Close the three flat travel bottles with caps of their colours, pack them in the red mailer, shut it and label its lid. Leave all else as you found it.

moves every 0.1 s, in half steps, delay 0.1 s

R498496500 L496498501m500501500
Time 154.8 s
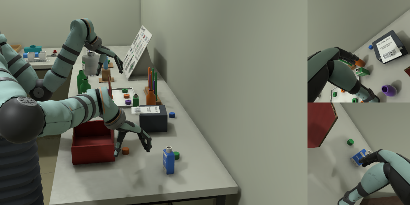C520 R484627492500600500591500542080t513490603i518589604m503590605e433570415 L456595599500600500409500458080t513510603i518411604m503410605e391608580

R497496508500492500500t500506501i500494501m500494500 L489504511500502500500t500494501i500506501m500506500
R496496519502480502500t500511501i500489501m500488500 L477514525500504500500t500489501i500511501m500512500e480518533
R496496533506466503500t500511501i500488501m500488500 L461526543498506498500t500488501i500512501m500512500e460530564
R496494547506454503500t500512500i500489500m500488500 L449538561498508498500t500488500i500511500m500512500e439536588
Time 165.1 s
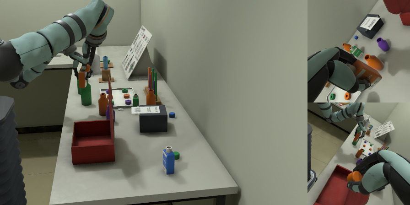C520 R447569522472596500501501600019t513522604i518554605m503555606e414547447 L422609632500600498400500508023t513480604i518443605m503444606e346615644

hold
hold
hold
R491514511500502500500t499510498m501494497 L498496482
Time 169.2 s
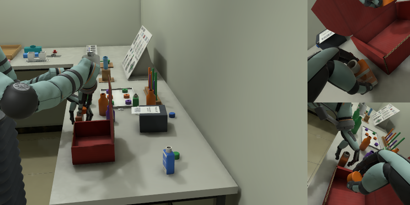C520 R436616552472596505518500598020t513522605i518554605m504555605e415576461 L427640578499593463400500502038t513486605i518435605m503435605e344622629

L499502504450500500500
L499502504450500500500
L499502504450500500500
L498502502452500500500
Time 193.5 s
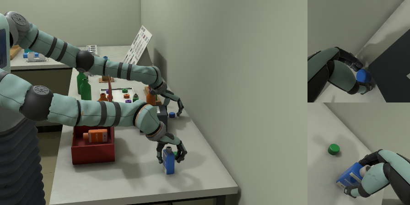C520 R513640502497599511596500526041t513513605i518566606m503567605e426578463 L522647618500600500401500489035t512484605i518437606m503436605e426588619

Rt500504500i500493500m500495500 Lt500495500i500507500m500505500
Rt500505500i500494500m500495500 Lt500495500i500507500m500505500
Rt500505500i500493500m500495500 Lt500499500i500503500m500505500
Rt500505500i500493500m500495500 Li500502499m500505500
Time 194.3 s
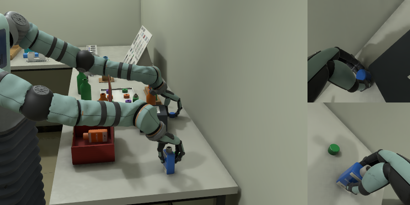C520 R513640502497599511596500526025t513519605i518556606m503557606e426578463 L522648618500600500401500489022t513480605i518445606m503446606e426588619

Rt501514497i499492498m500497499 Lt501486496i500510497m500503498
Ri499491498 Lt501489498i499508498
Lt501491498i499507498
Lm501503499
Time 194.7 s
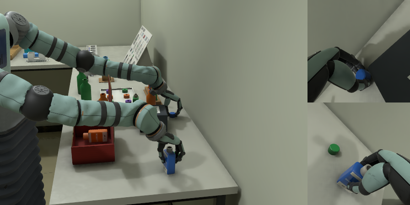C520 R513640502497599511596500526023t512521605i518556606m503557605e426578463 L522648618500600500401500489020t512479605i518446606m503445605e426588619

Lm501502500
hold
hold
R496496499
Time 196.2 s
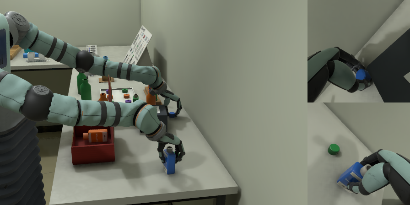C520 R513638502497599511596500526023t512520605i518556606m503557605e426578462 L521645618500600500401500489021t512479605i518446606m504445605e425588621

R484424500500504500500 L479420497500504500500
R472410504500506500500e502462449 L465402496500506500500t502490498m500503499
R466402504500508500500e502456451 L459390497500506500500t502489498i500508498
R465400507500508500500e501454460 L455386496500508500500t503488497m500504498
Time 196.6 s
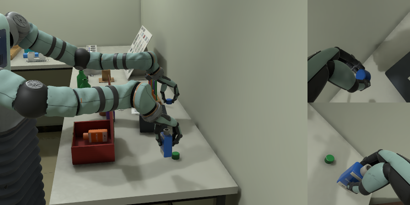C520 R510623503498599511597500523023t512520605i518556606m503557605e426572453 L517628617501600500400501492021t512479605i518446606m504445605e421588629

R465400507500508502500 L455386494500508500500t502487497i499509497
R467400506502508502500 L457386495500508502500e493460537
R469402506502508500500 L457390495500508502500e496454535
R468410504500508502500 L459398495498506502500
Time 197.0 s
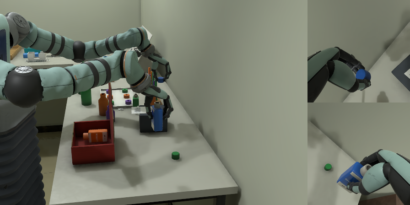C520 R502598505499599512599499516023t512520605i518556606m503557605e426559443 L506601616501600501400501498020t513479605i518446606m504446605e416579641

R474430503500506502500 L469420496498504502500
R484452502500504500500 L479444497500504500500
R492476499t502512497 L488472498t501489497i500508498m500503499
R496490501 Lt501491498i500507498m500502499
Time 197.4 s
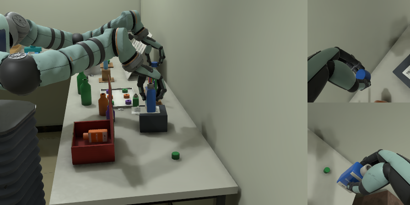C520 R498588505499599511599499513023t512520605i518556606m503557605e426553442 L502589616501600501400501501020t513479605i517446606m504446605e416574644

L498496498
hold
hold
B498506501
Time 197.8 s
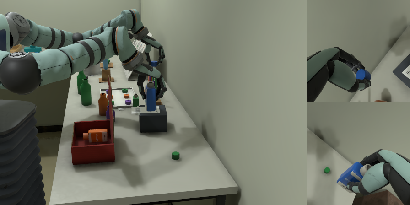C520 R498588506499599511599500513023t513521605i518556606m503557605e426553442 L502589616501600500400501501020t513479605i518446606m504445605e416574645

L498496498 B495516502
L497498504498500500500 B492527504
R496494513498500500500 B488537506
L496500515 B485546508
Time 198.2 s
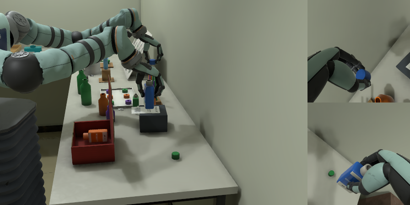C520 R497588514499599512599500514023t513521605i518556606m503557605e425553449 L499588624501600500400501500020t513479605i518446606m504445605e414574652

B483553508
B482558509
B481560510
B481560510
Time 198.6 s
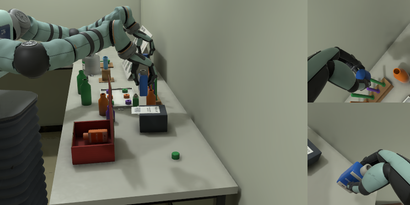C520 R490588549498599511599500517023t513521605i518556606m503557605e420553482 L489589659501600500400501497020t513479605i518446606m504445605e402574684

B482558509
B483554508
B485547507
B487539506
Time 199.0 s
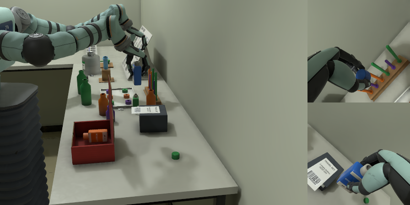C520 R485588575498599511598500519023t513521605i518556606m503557605e417553503 L481589685501600499400501495020t513479605i518446606m504445605e395574705

B490530505
B494519504
B498508502
hold
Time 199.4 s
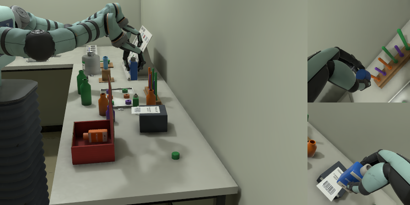C520 R481588589498599511598500520023t513521605i518556606m503557605e414553519 L476589699501600499400501493020t513479605i518446606m504445605e389574720

hold
hold
hold
Lt500490498m500502500
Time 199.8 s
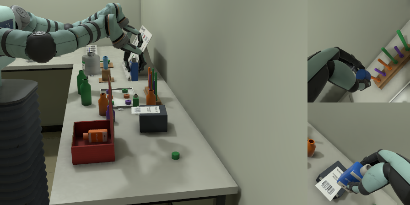C520 R482588587498599511598500520023t513521605i518556606m503557605e414553519 L477589697501600500400501493020t513479605i518446606m504445605e389574720

hold
hold
hold
hold
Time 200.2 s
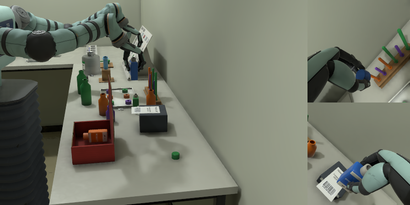C520 R481588588498599511598500520023t513521605i518556606m503557605e414553519 L476589698501600500400501493020t512479605i518446606m503445605e389574720

R480510505500502500500 L485498476
R459524513500504500500 L470498453500502500500
R442538520500506500500 L457500431500504500500
R428552523500508500500 L446502410500506500500t502489498m500503499
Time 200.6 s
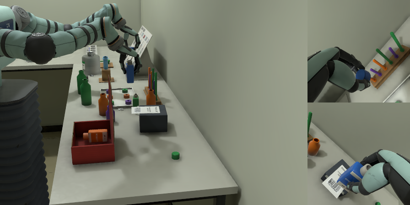C520 R474594591498599511598500517023t513521605i518556606m503557605e413555517 L471589689501600500400501495020t512479605i518446606m503445605e388575721

R420558524500508500500 L443502400500506500500t502488497i499508497m500504498
R419560527500508500500 L443502398500504502500t502487497
R419560529500508502500 L440504397498504502500i499509498e521510477
R419560529500508502500 L440504397498506502500m500503499e526510470
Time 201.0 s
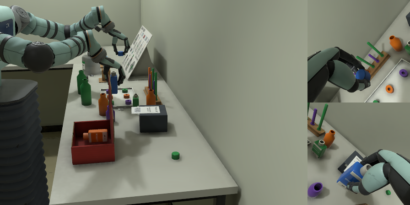C520 R459606596499599511599500512023t513521605i518556606m503557605e412561517 L460591669501600501400501498020t512479605i518446605m503446605e389576719

R419560529500510500500 L440502397500506500500i500509498e534504465
R419558529502510500500 L440502397500506500500e539500461
R417558529500508502500 L440504397498506502500e544496452
R419560529500508502500 L440504397498506502500e547492446
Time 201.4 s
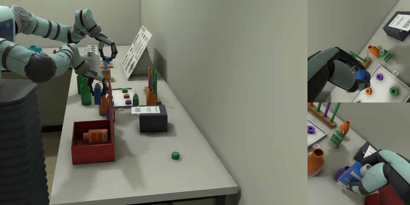C520 R441620603500599512600500505023t513521605i518556606m503557605e411570521 L447592647501600500400501502020t512479605i518446606m503445605e396577712

R423558526500508500500 L443504398500506502500e548490437
R428554523500508500500 L451506403e548490431
R451542514 L471510419498502500500e534500437
R476532505 L492514440498502500500e520512449
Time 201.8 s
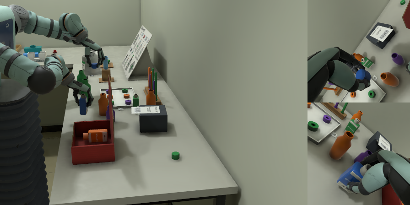C520 R424634608500599511600500499023t513521605i518556606m503557605e408584529 L436595623500600501400500506020t512479605i518446606m503445605e408574695

R492530501 L500508468
R498530500t501509498i500493498m500497499 L499502490
R498518500t500503500i500498500m500499500 Lt502491498i499507498m500502500
R498504500t500499500i500501500m500501500
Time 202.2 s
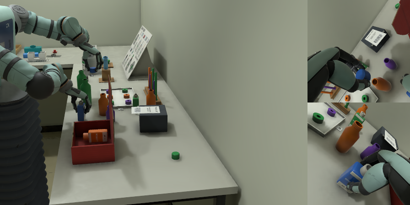C520 R423640608500599511600500499024t513520605i518556606m503557605e407588530 L436596619500600500400500506020t512479605i518446606m503445605e409575691

Rt500499500i500501500m500502500
Rt500499500i500502500m500502500
Rt500498500i500503500m500503500
Rt500495500i500507500m500506500
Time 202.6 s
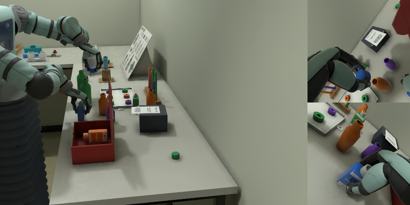C520 R423640608500599511600500499028t513518605i518559606m503560605e406588530 L436596619500600500400500506020t513479605i518446606m503445605e409575691

Rt500495500i500507499
Rt500497500
Ri500501500
hold
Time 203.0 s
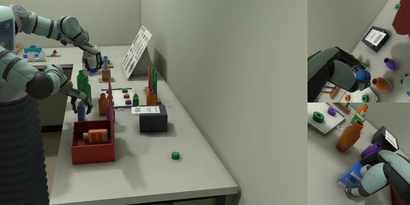C520 R423640608500599511600500499038t512514605i518565606m503565605e406588530 L436596619500600500400500506020t513479605i518446606m503445605e409575692

Ri500499500
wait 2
R498496500504500499500
R498496498518500500500
R497498494534502500500
R497500492546502498500e474504435
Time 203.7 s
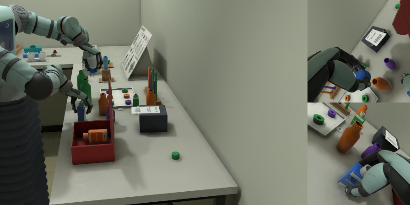C520 R423640609500598521600500498038t512514605i518564605m503565605e404589524 L436596619500600500400500506020t513479605i518446606m503445605e409575692

R497500494552500497500
R497502494556498499500
R499502494556500499500
R499502494556500499500e441528449
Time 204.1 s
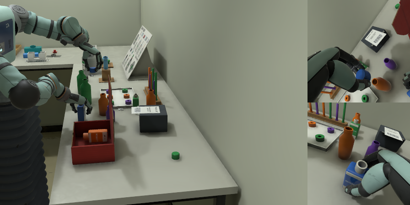C520 R423640609501582558600500498038t512514605i518564605m503565605e394592509 L436596619500600500400500506020t513479605i518446606m503445605e409575692

R498504496556500499500
R498502498546500498500e418556476
R498502498536500499500t500503500i500497500m500497500
R498500498520500499500t500506500i500495500m500495500
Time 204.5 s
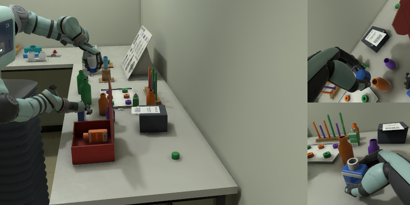C520 R423640609501555583600500499038t512514605i518564605m503565605e379601503 L436596619500600500400500506020t513479605i518446606m503445605e409575692

Ri500495500m500495500 L498498500
Rt500505500i500494500m500495500
R498498502t500505500i500494500m500495500
Rt500505500i500494500m500495500 Lt500491498m501503499
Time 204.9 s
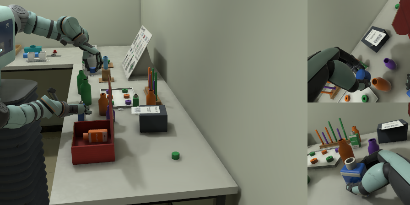C520 R423640609501550586600500499026t513519605i518558606m503559605e377602503 L436596619500600500400500506020t513479605i518446606m503445605e409575691

Rt500502500i500498500m500499500
Rt500507498i500496499m500499499
Rt501511497i500494498m500498499
Rt501513496i499492497m500497498
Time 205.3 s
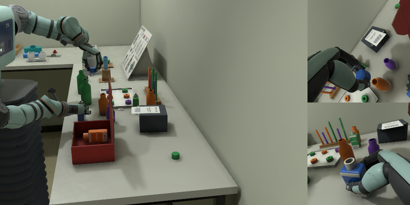C520 R423640609501550586600500499025t513520605i518557606m503558606e377603503 L436596619500600500400500506020t512479605i518446606m504445605e409575691

Rt501512497m500496499
hold
hold
hold
hold
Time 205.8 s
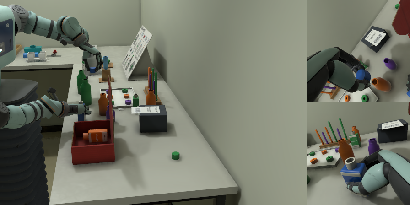C520 R423640609501550586600500499023t513521604i517557605m503557605e377603503 L436596619500600500400500506020t512479605i518446606m504445605e409575691

Lt502491498
L496500499
L482512488
L469526476
L455540461
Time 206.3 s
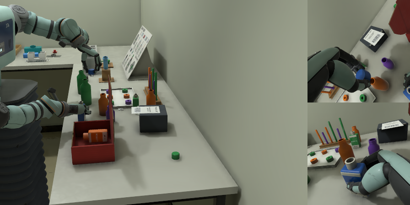C520 R423640609501550586600500499023t513521604i517557605m503557605e377603503 L433600616500600500400500506021t512479605i518446606m504445605e409577689

L448550456
L457550463e491540465
L469546476t502489497m500504498e485542476
L482542488t502490498m500503498
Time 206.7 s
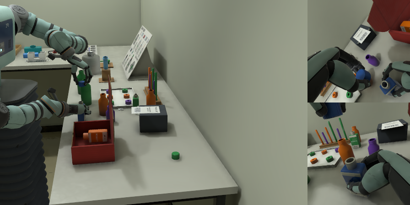C520 R423640609501550586600500499023t513521604i517557605m503557605e377603503 L425610608500600500400500506021t512479605i518446606m504445605e409582683

L492542497
L494538501
L496532501t501490498
L498518500
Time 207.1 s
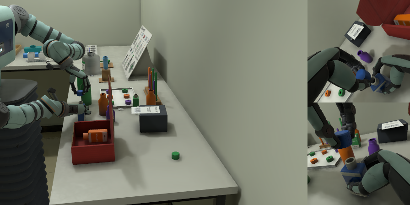C520 R423640609501550586600500499023t513521604i517557605m503557605e377602503 L423620607500600500400500506020t513479605i518446606m504446604e405590682

hold
hold
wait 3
R500498502 L499498504
hold
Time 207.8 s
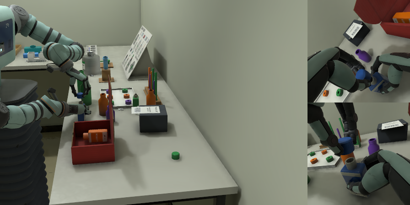C520 R423640609501550586600500499023t513521604i517557605m503557605e377603503 L423621608500600500400500506020t513479605i518446606m504446604e404591683

R498498502
hold
hold
L500508502496500499500
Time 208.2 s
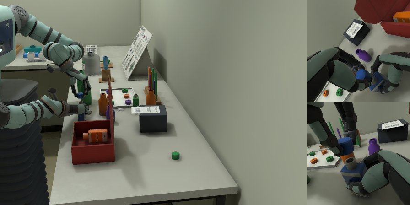C520 R424640609501550586600500499023t513521604i517557605m503557605e377603503 L423621608500600500400500506020t513479605i518446606m504446604e404591683

L501518504494500497500
L499518504496500499500
L498512500496500499500
L498508500
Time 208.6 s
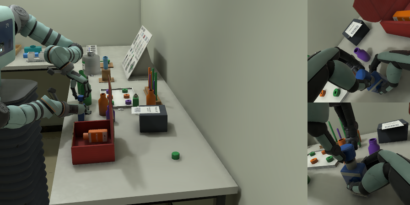C520 R423640609501550586600500499023t513521604i517557605m503557605e377603503 L424625608501600497400501506020t513479605i518446606m504446604e402593685

L498508500t500490498m500502500
L498510500
L498510502500504500500
Rt500511497i500493498m500496498 L498504502500522500500
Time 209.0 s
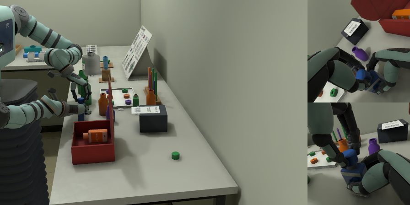C520 R424640609501550586600500499023t513521604i517557605m503557605e377603503 L424628608502600496400502507021t512479605i518446606m504445605e401594686

L498500500500544500500
L496500501500570500500
L496498501502592500500t501488498i500508498m500503499
L496498501502602502500t501487497i500509497
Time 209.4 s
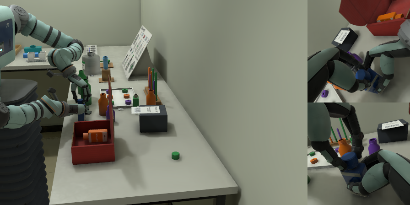C520 R423641609501550586600500499023t512521604i517557605m503557605e377603503 L423628608500600496411502546020t512479605i518446606m504446605e403584697

L496500502500604502500
L496500502498602502500
L498498502500602502500
L500498502500600500500
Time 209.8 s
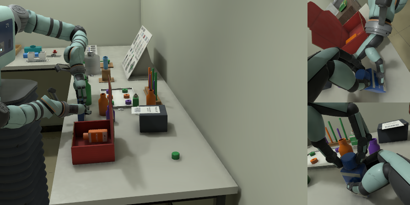C520 R423641609501550586600500498023t512520604i517556605m503557605e377603503 L422629608497600499470500595020t512478605i518447606m503445605e407567701

L500498502498600500500
L498498502498602502500
L498498502500602502500
L498498500500604502500
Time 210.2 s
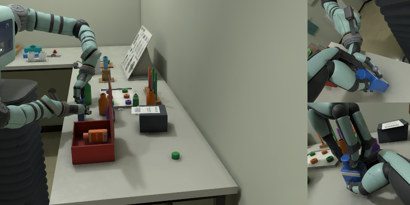C520 R424641609501550586600500498023t513521604i517557605m503557605e377603504 L423629609497600501536500593020t513478605i518446606m503445605e411566695

R498498500502500500500 L498498500502602502500
L498498502502602500500
R498498500500500500500 L498498502502604500500
L498498502502604500500
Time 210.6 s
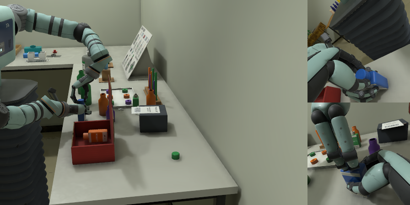C520 R424641609501550587600500498023t513521604i517557605m503557605e377603504 L423629609499600503595500532020t513478605i518446606m503445605e417567673

L500498502502602500500
L500496502502602500500
L498498502502602500500
L500498502502602498500
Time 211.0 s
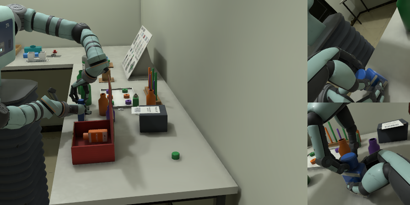C520 R424641609501550587600500498023t513521604i517557605m503557605e377603504 L423629609501600504594500465020t513478605i518447606m503445605e418565661

L500496500502600498500t501489498i499508498e499488464
L500498500502600500500t500491498i499507498e501480474
L500498502502600500500i499506498e502480486
Rt499511498 L500498502502600500500t501490498i499507498e502484498
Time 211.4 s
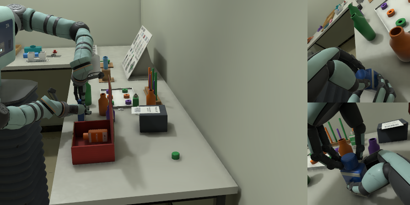C520 R424641609501550587600500498023t513521604i517557605m503557605e377603503 L424629609504600502541501409020t513479605i518447606m503445605e418562652

L500498500500596500500t501488497
L498498500500576500500t501487497i500508498e503502520
L498498502500554500500t500490498i500506498
L498498502500530500500t500497500i500502500m500501500
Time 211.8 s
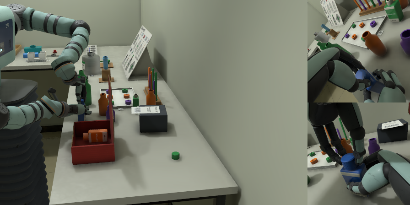C520 R423641609501550587600500498023t513521605i517557605m503557605e377603503 L424629609505600500468501405020t513479605i518447606m503446605e418561655

Lt500501500i499499500m500499500
Lt500501500i499498500m500498500
Lt500501500i500498500m500497500
Lt500502500i500497500m500497500
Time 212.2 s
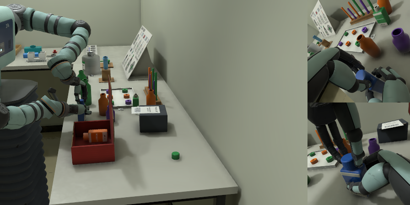C520 R424641609501550587600500498023t513521605i517557605m503557605e377603503 L424629609505600499460501408024t513482605i517445606m503444605e418562656

Lt500505500i500493500m500495500
L498496500t500504499
Lt500501499m500497500
Lt500498499
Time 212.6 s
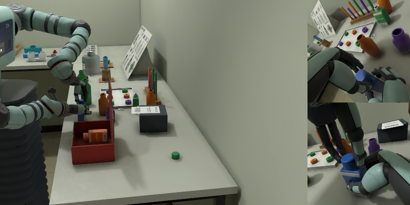C520 R424641609501550587600500498023t513521605i517557605m503557605e377603503 L424629609505600499460501408032t513484604i517438606m503439605e418562656

Lt500498500m500499500
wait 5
Rt499517495i500489498m501495499 L498494502500480500500
Rt499521493i500487496m501494498 L496494502500454500500
Rt500521493 L496496502500430500500
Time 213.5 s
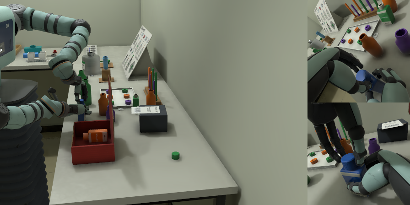C520 R423641609501550587600500498023t512521604i518556605m503557605e377603503 L424628609505600500476501403032t513483604i517438606m503438605e418559653

Ri499486496m500493498 L496496502498410500500
L496496501498402500500
L498498500500402500500
L498498502500402500500
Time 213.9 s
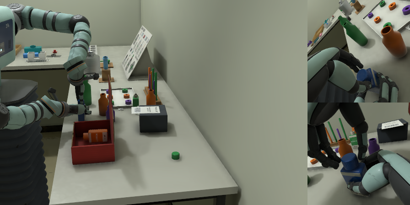C520 R424641609501550587600500498022t512522604i518556605m503557605e377603503 L423628609504600503547501412032t513483604i517438606m503438605e418555649

L498496502498402500500
L496496502498402500500
L498498502498404500500
L498498502498404500500e502518566
